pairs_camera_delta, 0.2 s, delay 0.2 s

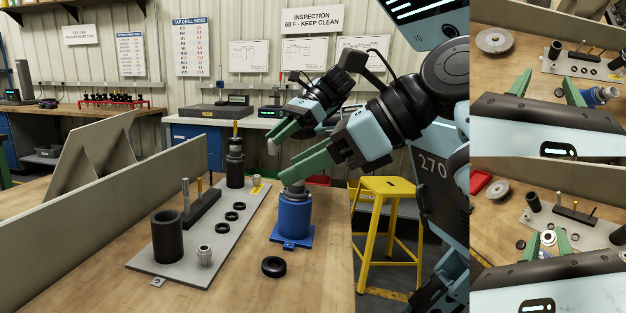R 97 -46 689, -75 66 -5, -30 -28 91, 31. L 86 17 396, -74 47 49, 41 -26 87, 62. Camera 393, 0 -96 -29

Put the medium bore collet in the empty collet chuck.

R: position x=+48 y=+23 z=-47 rotation rx=-0.2 ry=-3.4 rz=-1.2 grip=-31 | L: position x=+0 y=+0 z=+0
